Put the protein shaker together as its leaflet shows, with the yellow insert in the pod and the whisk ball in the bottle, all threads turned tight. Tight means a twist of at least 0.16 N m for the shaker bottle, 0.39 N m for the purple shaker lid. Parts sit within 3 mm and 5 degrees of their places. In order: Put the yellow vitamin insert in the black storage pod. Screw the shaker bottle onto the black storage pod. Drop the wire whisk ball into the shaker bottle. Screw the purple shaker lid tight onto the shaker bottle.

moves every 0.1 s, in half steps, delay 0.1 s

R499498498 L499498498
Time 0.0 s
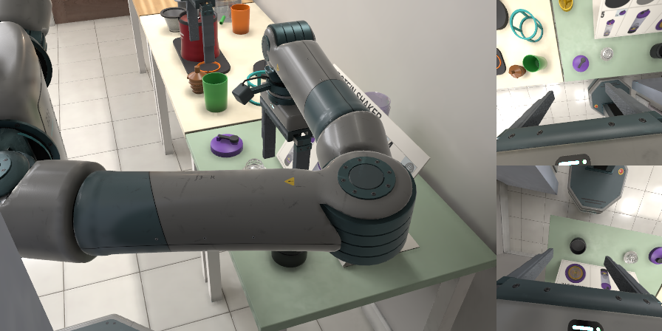C539 R517651426500600500466500594128e532594343 L472633529500600500534500406128e394542554

B499503498
B497510491
B494520482
B491530473
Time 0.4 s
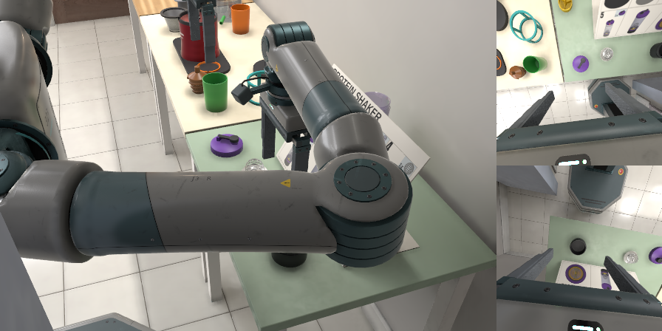C539 R516652426500600500468500595128e528594343 L473633529500600500532500405128e395542558

B488540465
B486548457
B484555451
B483560446
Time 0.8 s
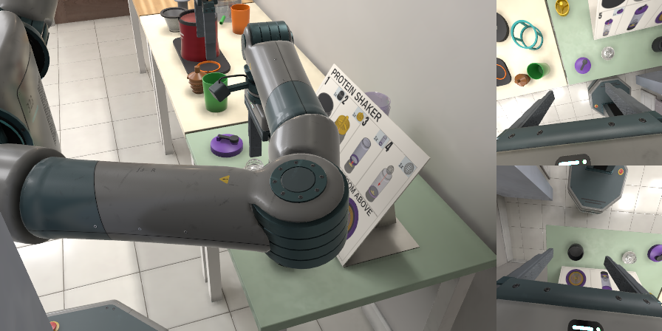C539 R506651427500600500480500598128e508594343 L475633535500600500521500402128e402542572

B482565442
B482568440
B482569439
B482567440
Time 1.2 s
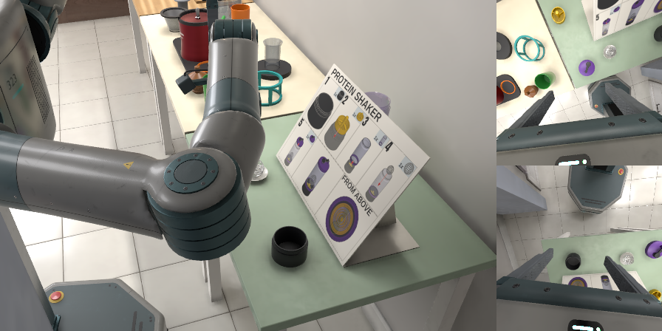C539 R492651431500600500497500600128e480594348 L481633543500600500503500400128e415542591

R499500498 B482565441
B483561445
B485556450
B486549456
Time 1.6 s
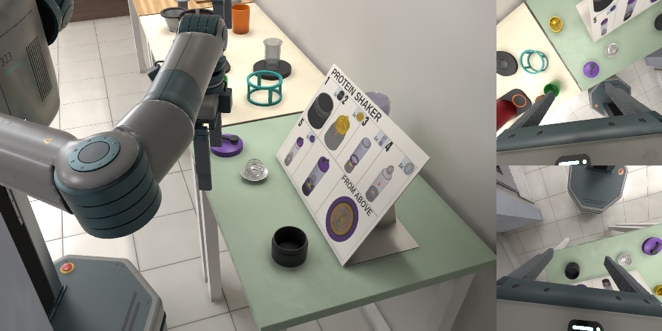C539 R480651436500600500513500599128e455594356 L487633549500600500487500401128e430542607

B488541463
B490532471
B493522480
B496512489
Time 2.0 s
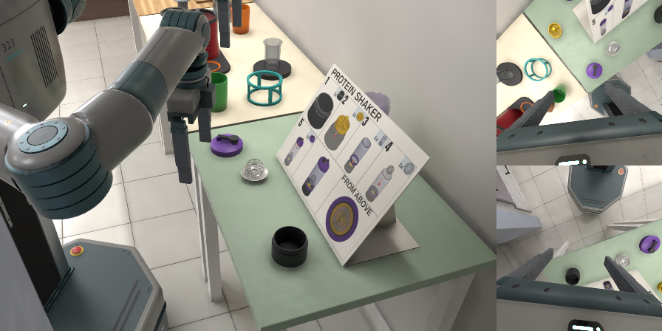C539 R474651440500600500521500598128e441594362 L491633551500600500479500402128e439541614

B499504493
B500500486
B499498472
L496498498 B497498457
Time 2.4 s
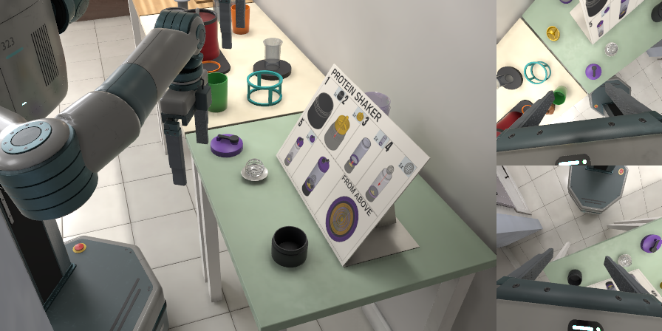C539 R471652435500600500526500597128e435594359 L493633546500600500474500403128e444541611

B496499445
B495499435
B495498428
B495498425
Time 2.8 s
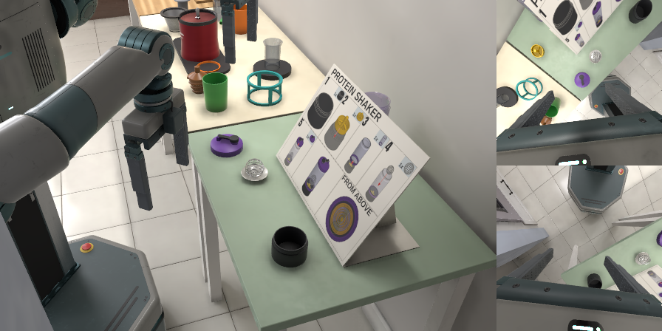C539 R457651416500600500543500590128e408594347 L498633520500600500457500410128e462542593

B496498425
B496498428
B496498435
B496499445
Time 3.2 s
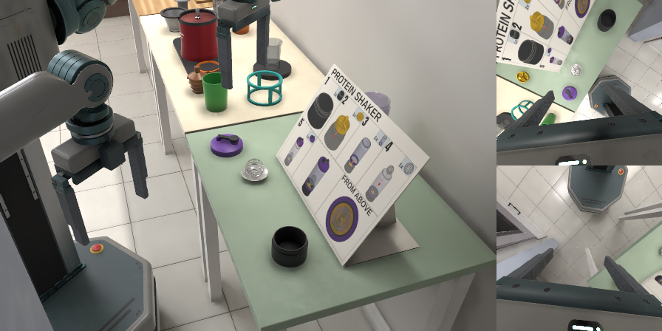C539 R437652395500600500560500580128e375594338 L499633489500600500440500420128e478542568

B497499458
B498499472
B499500487
hold
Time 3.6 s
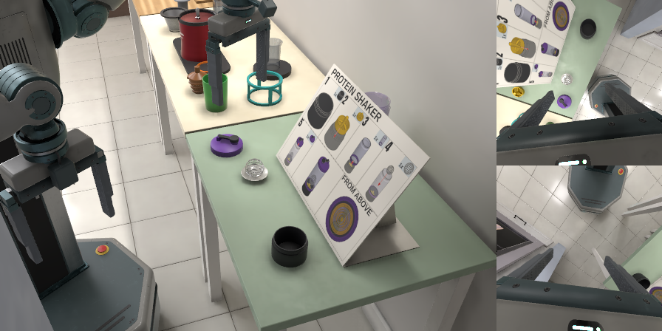C539 R427651388500600500567500574128e360594337 L497633476500600500433500426128e484541557

hold
hold
hold
hold
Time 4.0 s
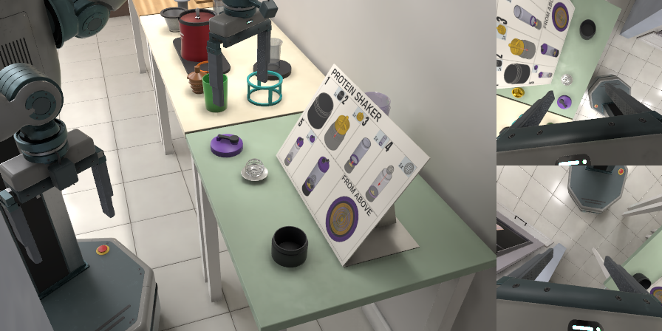C539 R427651388500600500567500574128e361594337 L497633476500600500433500426128e484542557

R497498500500528500500 L506504516500494500500
R497498500500554500500 L515514537500488500500
R498498501500566500500 L529530567500480500500
R498498501500564500500 L539546590500472500460
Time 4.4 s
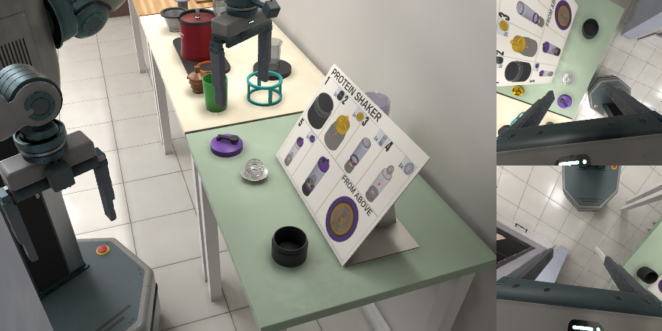C539 R427651388500600500582500557128e361593337 L500635481500600500437500423128e484544562

R498498501500566500500 L546558605500466500460
R500500503502572499500 L548564614502464499460
R515508508506560495500 L550566617502464499460
R536516515511544491500 L550564617502462499460
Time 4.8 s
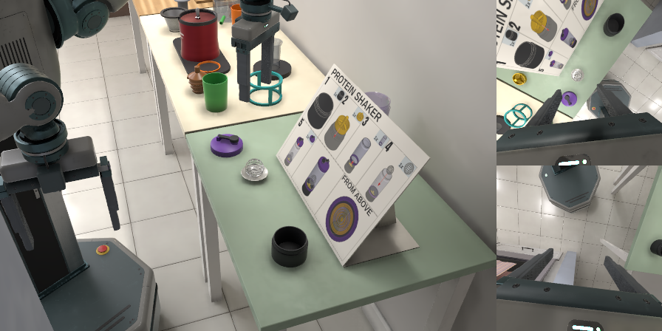C539 R428652389500600501597499523128e360593337 L508645499499600500453499412060e483556577

R562528524517532483500e515532503 L552564618502462499480e484606597
R582534533523528478484 L553564620502462499500e480614592
R594538539526528475500 L553566617502462499500e477610582
R597540539529530476500 L555564613502462499500e473582564
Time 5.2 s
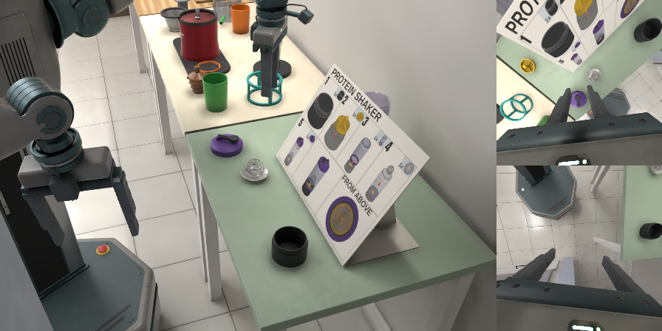C539 R440657394511599511599488505112e363599337 L517656518499600499473499404040e479575594

R600540539530530477500 L556564612503462497500e472540544
R600540539533530477500 L559564612503462497500e475504526
R602538538535530479500 L563564614503462497500
R603538539536530478500 L569566611502462499500
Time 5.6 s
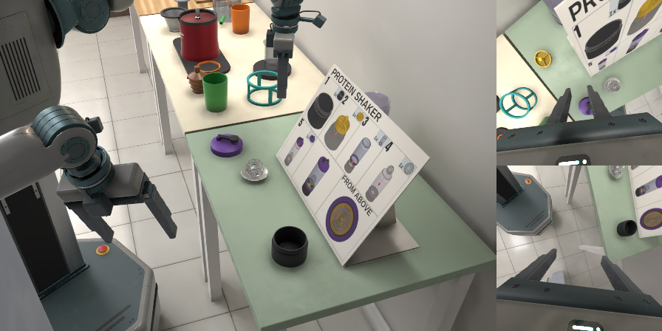C539 R457664400526593526596478484112e367610339 L526667535500600499494499400040e474578600

R603536539537530479500 L573568606502462499500
R603538539539528481500 L579572601502464499500
R604536538539528481500 L583572590502464499500
R604536538540526482500 L584574579502464499500
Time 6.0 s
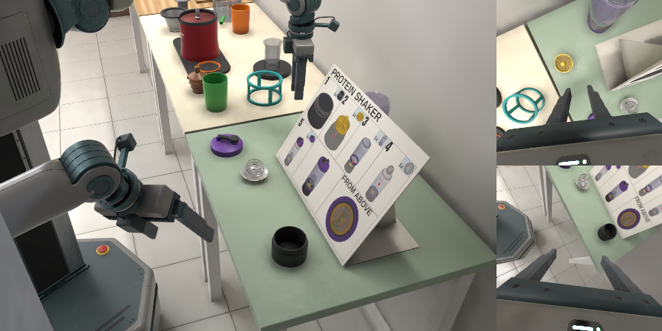C539 R474670406540583539590474464112e371623343 L539679552499600499515499401040e475583601

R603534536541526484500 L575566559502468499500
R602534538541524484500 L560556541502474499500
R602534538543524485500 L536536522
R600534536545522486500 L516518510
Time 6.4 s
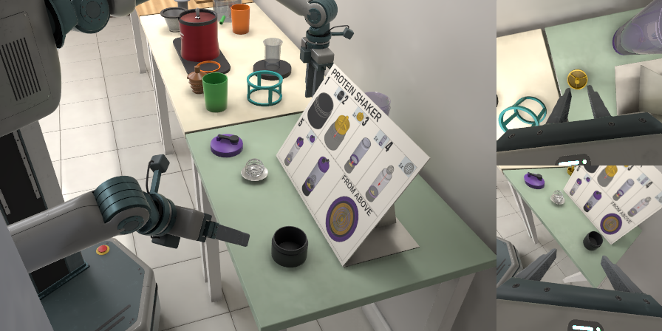C539 R491676413552569551581478446112e376637350 L551690560499600499530500405040e479597600

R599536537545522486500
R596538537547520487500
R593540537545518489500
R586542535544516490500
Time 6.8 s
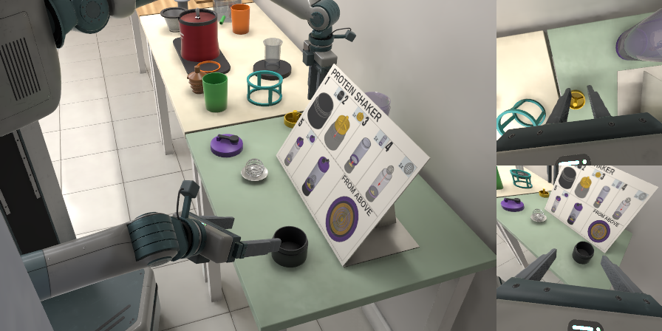C539 R508682419562551560574489433112e382652362 L551690561500600500531500405040e479598600

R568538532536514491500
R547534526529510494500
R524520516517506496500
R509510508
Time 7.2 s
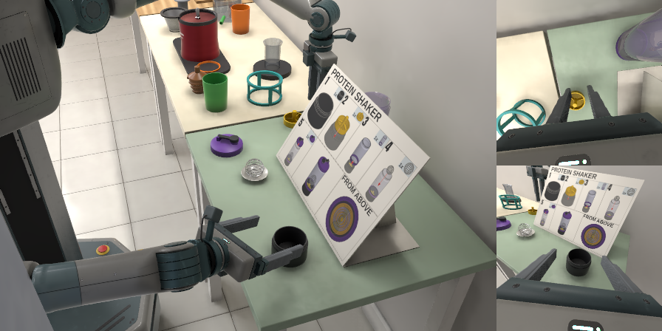C539 R517689423567538564569500428112e387661374 L551690561500600500531500405040e479598600

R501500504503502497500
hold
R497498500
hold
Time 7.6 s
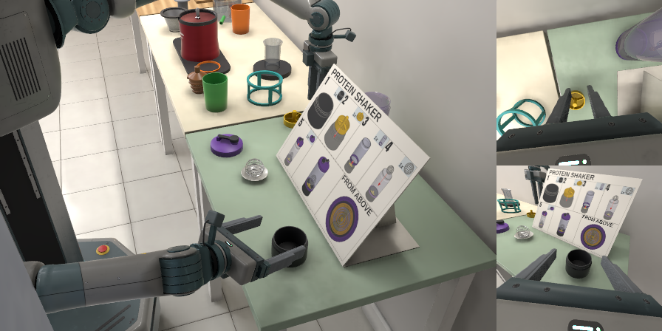C539 R518689424568536564569500427112e387662375 L551690561500600500531500405040e479598600

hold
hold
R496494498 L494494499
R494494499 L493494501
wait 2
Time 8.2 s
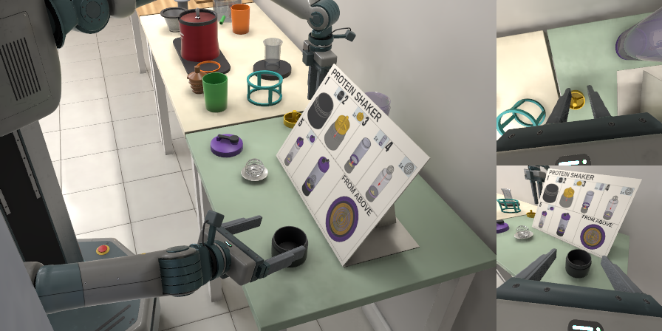C539 R517689423568536564569500427112e386662374 L551690561500600500531500405040e479598600

hold
R505512506 L477502501
R513528513 L457508502
R522546521 L434514502
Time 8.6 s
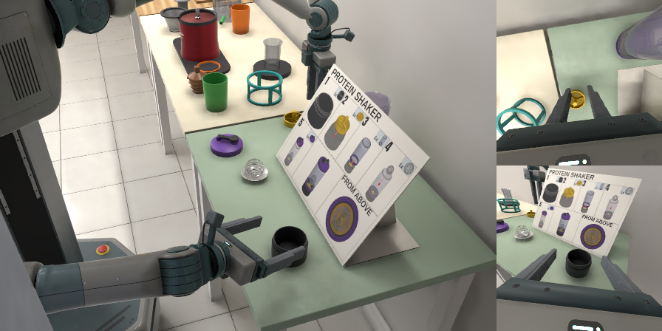C539 R518690424568536564569500428112e387663376 L549691561500600500531500405040e478594600

R526554522 L424518506
R526560525 L431524505500498500500
R525558524 L449530504
R518548519 L470540502
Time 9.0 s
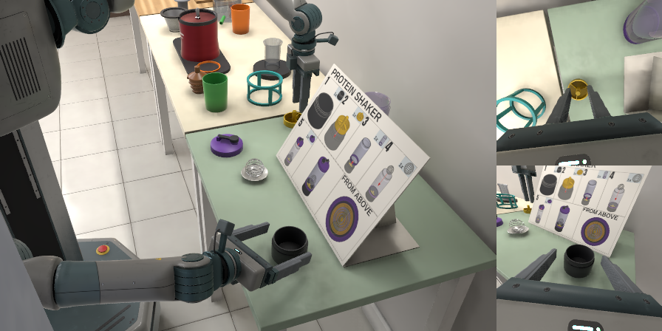C539 R523700428568536565569500428112e393665385 L538695561500600500531500405040e475583601

R514536514 L484548500
R506520508 L492542499
L494528499
L497512500
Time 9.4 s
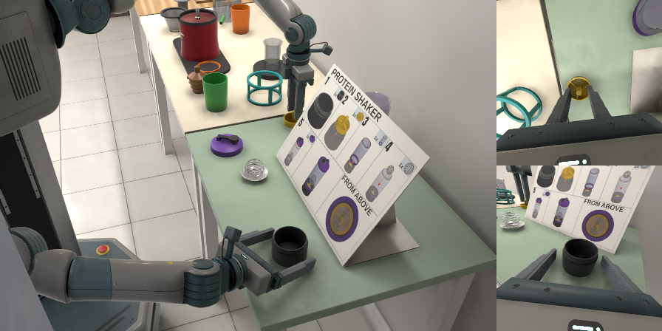C539 R525705430568536564569500428112e395666390 L536702561500600500532500405040e476587600

hold
hold
hold
R497496500500500500460 L498498501500500500467
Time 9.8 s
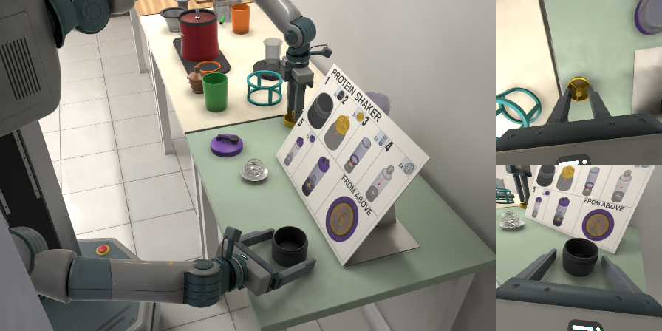C539 R525705430568536564569500427112e395666390 L536703561500600500532500405040e477588600

R497496500500500500460
R497496500500500500474
L497496500
hold
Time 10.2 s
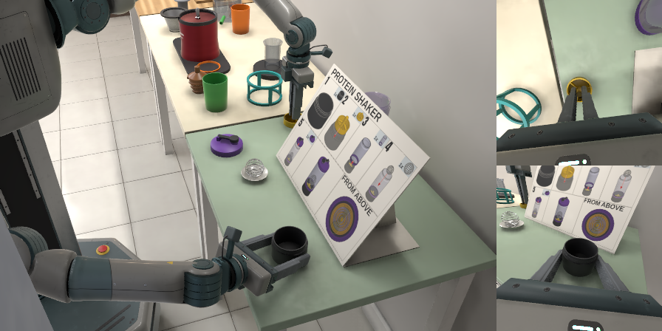C539 R525705430568536564569500427079e395666389 L536703561500600500532500405013e477588601

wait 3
L496484498
L489470493
L474464478
L456466456499498498500
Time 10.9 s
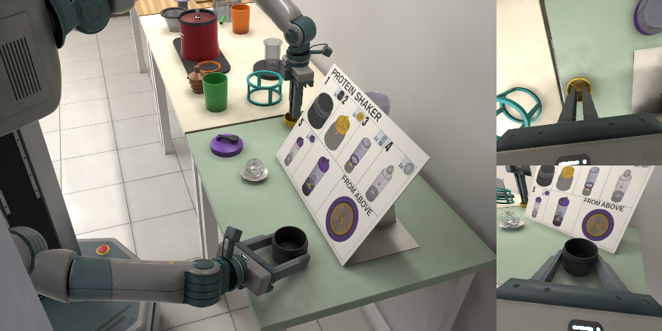C539 R525705430568536564569500427079e395666389 L536700561500600500532500405013e476585601

L438468432
L426466411500496500500
L424462396500496500500
L427460387498496501500
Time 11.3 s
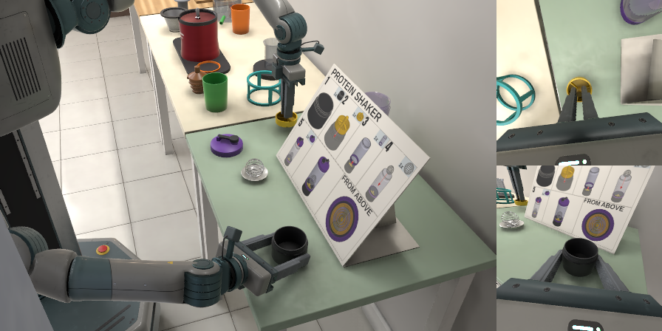C539 R525705430568536564569500427079e395666390 L527695550501600500533500406013e475581600

L434458380498496501500
L443458378498496501500
L455462387
L465466402500496500500
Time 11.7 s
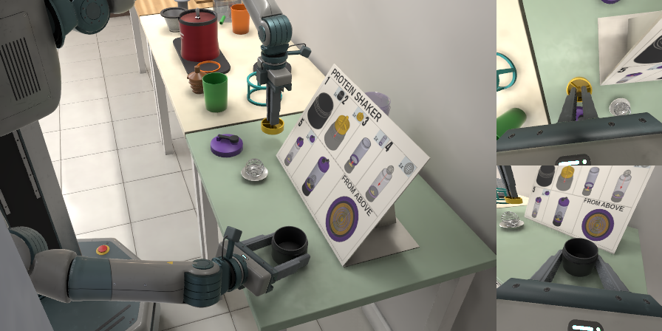C539 R525705430568536564569500427079e395666390 L516689530500600500535500406013e479593599

L473468411500496500500e526698468
L476468405500494500500
L479466393
L481466378500496500500
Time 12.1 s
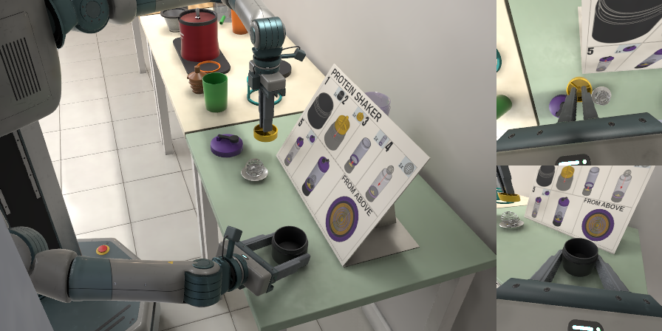C539 R525705430568536564569500427079e395666389 L512684515500600500538500407013e483624592

L488464370e560620354
L492466366500496500500e565564353
L497468365e564522361
L503472362499496498500e563488369
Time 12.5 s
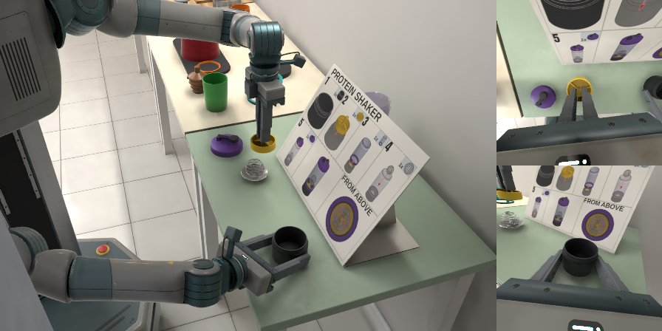C539 R525705429568536564569500427079e395666389 L511679494500600500540500408013e493638569

L507476361499496498500e559470373
L514482361499494498500e554456377
L518486363e547450378
L521494363499496498500e539444381
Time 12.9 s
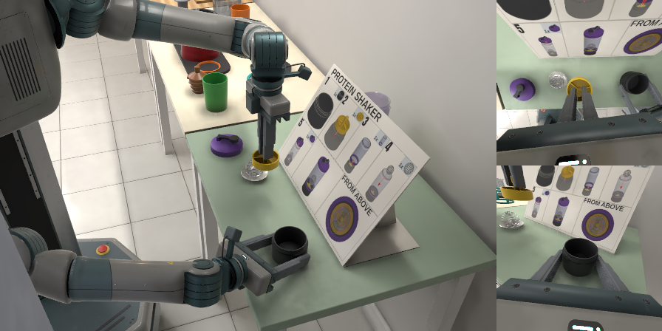C539 R525705430568536564569500427079e395666389 L512676471500600501542501409013e503633548

L527500363499496498500e531448381
L530508364499494498500e520466377
L534516365
L532526372499496498500
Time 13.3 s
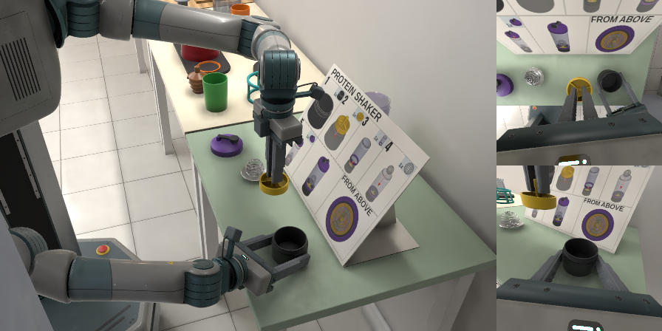C539 R525705430568536564569500427079e395666390 L517676449499600501545501410013e507626528

L532534382497496497500
L524540410
L517542439
L507540468
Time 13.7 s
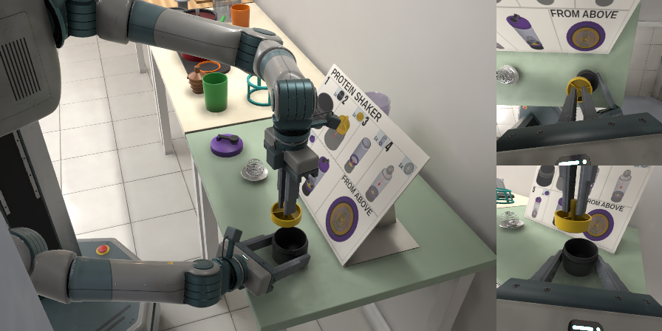C539 R525705430568536564569500427079e395666390 L522681430500600501546501411013e506628512

L503536487
L500526497
hold
hold
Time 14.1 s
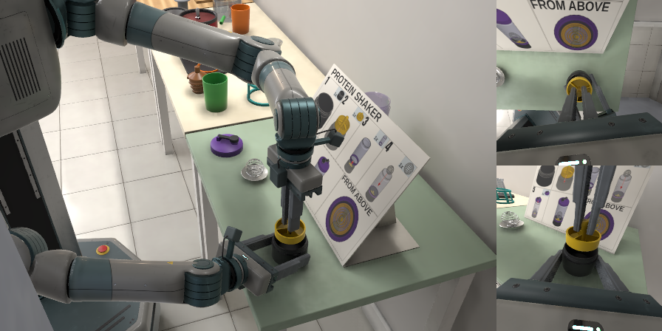C539 R525705430568536564569500427079e395666390 L523687428501600500546500411013e505631510

hold
hold
L497500500
L500504500
L500512500
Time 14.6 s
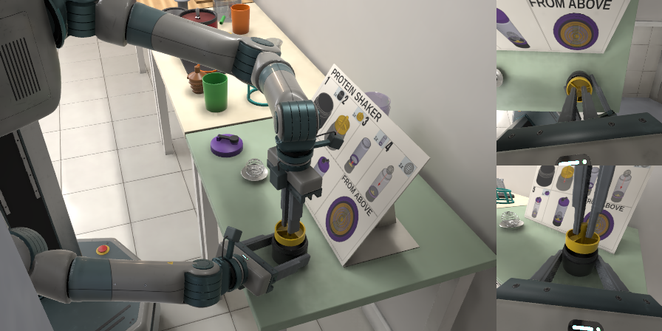C539 R525705430568536564569500427079e395666390 L523688428501600500546500411013e505631510

L499520498
L497524500
L497526500
L498528501
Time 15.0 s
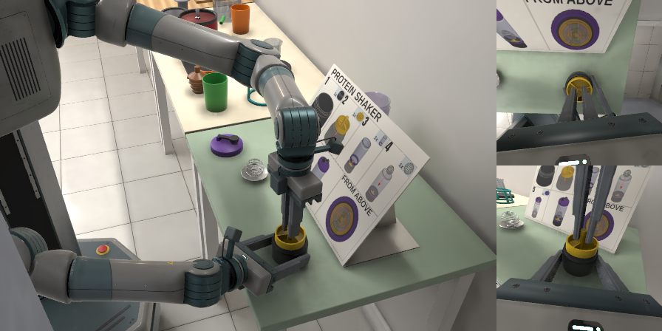C539 R525705430568536564569500427079e395666390 L523692428501600500546500411013e504633510

L498528501
L497528500
L497526500
L497526500
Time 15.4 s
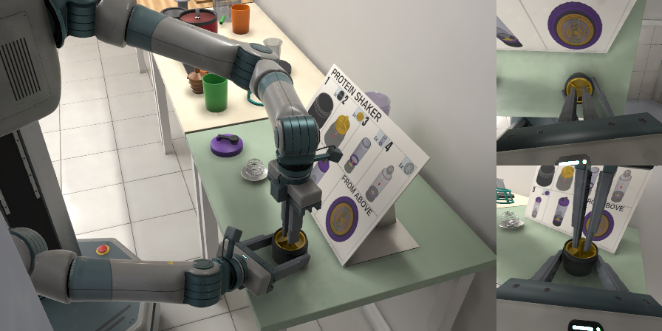C539 R525705430568536564569500427079e395666390 L524697428501600500546500411013e503635510

L497526500e496510495
L497522500e498506494
L497516500
hold
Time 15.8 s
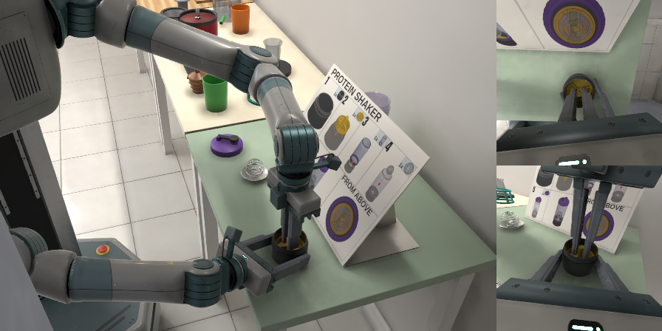C539 R525705430568536564569500427079e395666389 L524701428501600500546500411013e503636510

hold
hold
hold
L497498500500500500515
hold
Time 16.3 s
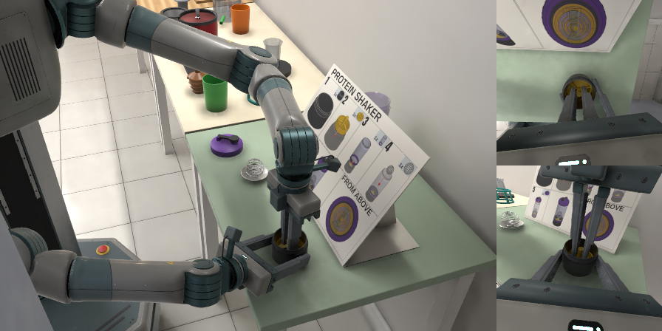C539 R525705430568536564569500427079e395666389 L524702428501600500546500411014e503637511

hold
hold
L497484500
L497462500
L498430501
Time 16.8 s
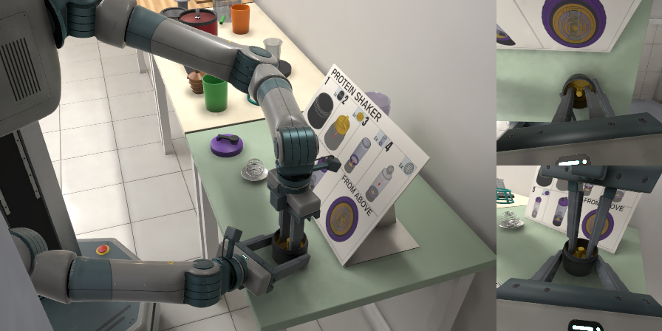C539 R525705430568536564569500427079e395666389 L524700428500600500546500411028e503636511

L500402503
L509384505
L526374512500502500500
L546374521501504502540e514430498
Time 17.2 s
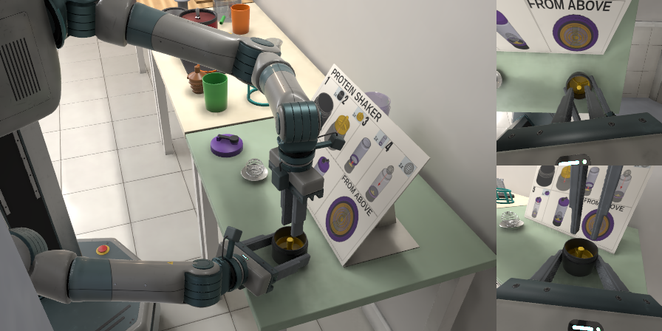C539 R525705430568536564569500427079e395666389 L525683428501600500546499411028e505629511

L564380530501506502540e514426498
L575386537501506502540e514416501
L581394542500506500540e513414503
L587398545500506500533e508418501
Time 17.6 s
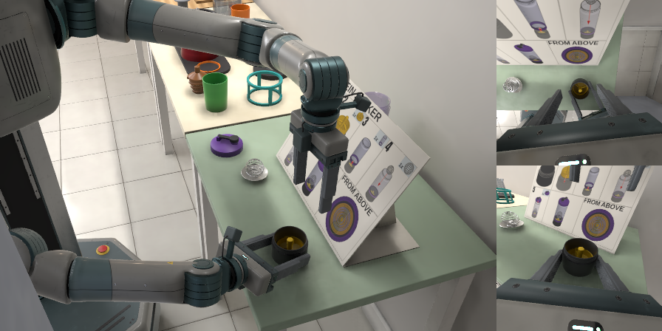C539 R525705430568536564569500427079e395666389 L537665434500600500543500410108e508615512

L589402551
L593408555499504498500
L592414561500506497500
L593420568500506497500
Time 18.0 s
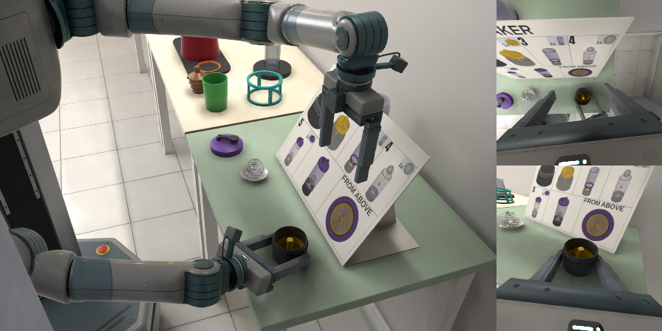C539 R525705430568536564569500427079e395666389 L553650442499600499541500409120e509604513

L591426575502506499500
L589434585502504499500
L585442593502506499500
L577456605
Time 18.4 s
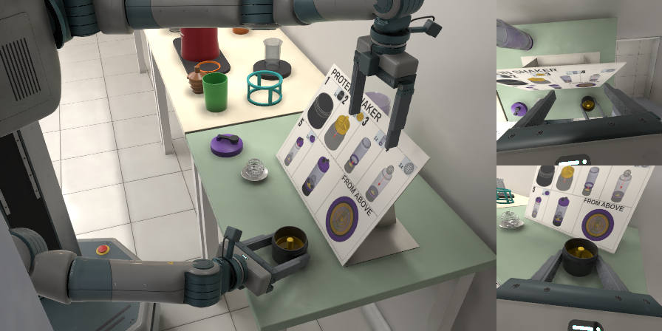C539 R525705430568536564569500427079e395666389 L568639455499600500538500407120e508596512

L570472616500506497500
L560490625e500480541
L548506629500506497500
L536522634
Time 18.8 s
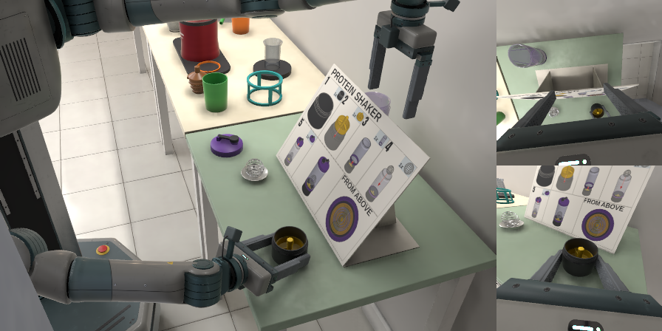C539 R525705430568536564569500427079e395666389 L579636475500600499535500406120e508592518

L528534633502506499500
L518546631
L512554628502506499500
L508560626500506500500
